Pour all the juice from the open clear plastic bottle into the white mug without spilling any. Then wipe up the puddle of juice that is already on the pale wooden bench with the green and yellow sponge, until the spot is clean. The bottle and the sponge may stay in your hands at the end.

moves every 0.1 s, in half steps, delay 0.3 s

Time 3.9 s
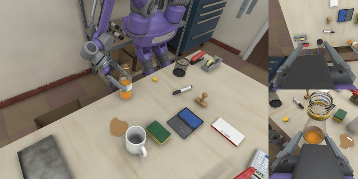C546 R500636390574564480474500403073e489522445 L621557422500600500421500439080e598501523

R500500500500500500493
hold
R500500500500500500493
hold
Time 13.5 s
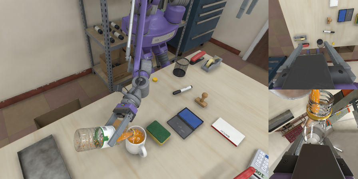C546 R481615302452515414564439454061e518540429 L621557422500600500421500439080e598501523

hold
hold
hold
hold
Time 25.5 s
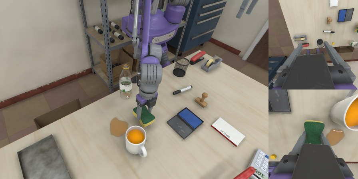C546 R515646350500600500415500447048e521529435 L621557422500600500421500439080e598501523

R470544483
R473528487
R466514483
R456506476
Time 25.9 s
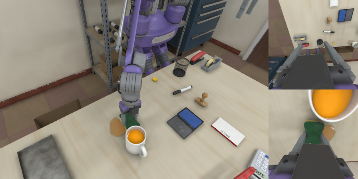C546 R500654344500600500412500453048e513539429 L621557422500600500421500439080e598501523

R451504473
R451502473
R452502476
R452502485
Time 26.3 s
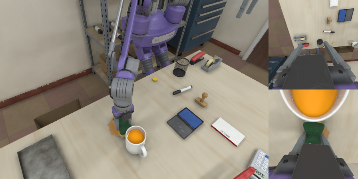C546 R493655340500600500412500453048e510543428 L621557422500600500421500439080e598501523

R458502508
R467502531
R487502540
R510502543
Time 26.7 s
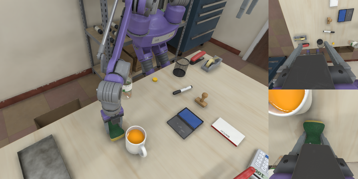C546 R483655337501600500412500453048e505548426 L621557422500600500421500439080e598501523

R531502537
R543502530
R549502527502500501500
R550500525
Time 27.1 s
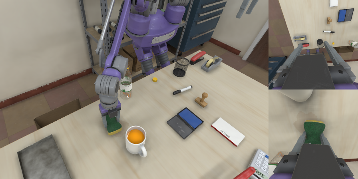C546 R482655345500600499412500453048e504542429 L621557422500600500421500439080e598501523

R551494523
R548482519
R544456511
R543434499
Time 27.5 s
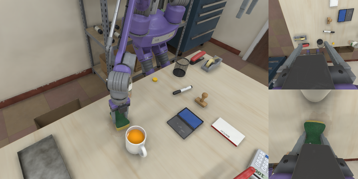C546 R492655350499600500411499454048e509536431 L621557422500600500421500439080e598501523

R562436493
R581450489
R572466489
R550480493
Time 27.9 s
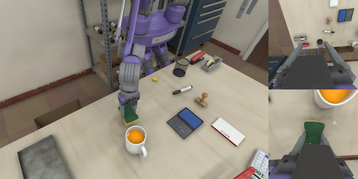C546 R504643351500600500412500453048e515528436 L621557422500600500421500439080e598501523

R525490499
hold
R501500498
hold
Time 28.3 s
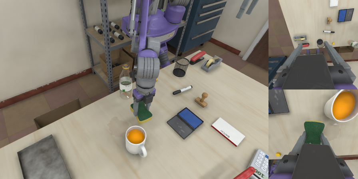C546 R515638349499600500411500453048e520526437 L621557422500600500421500439080e598501523

hold
hold
hold
hold
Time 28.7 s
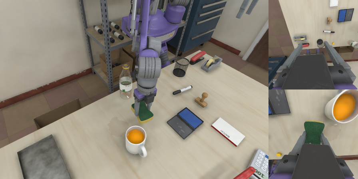C546 R515638349500600500412500453048e520526438 L621557422500600500421500439080e598501523

hold
hold
hold
hold
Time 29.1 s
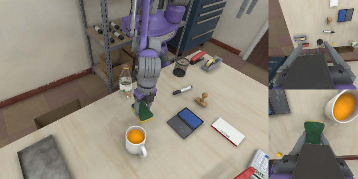C546 R515638349500600500412500453048e520526438 L621557422500600500421500439080e598501523

hold
hold
hold
hold
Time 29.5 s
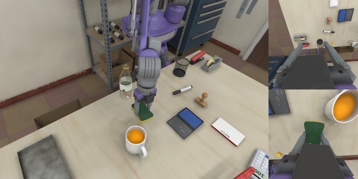C546 R515638349500600500412500453048e520526438 L621557422500600500421500439080e598501523

hold
hold
hold
hold
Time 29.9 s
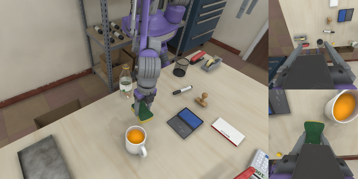C546 R515638349500600500412500453048e520526438 L621557422500600500421500439080e598501523

done
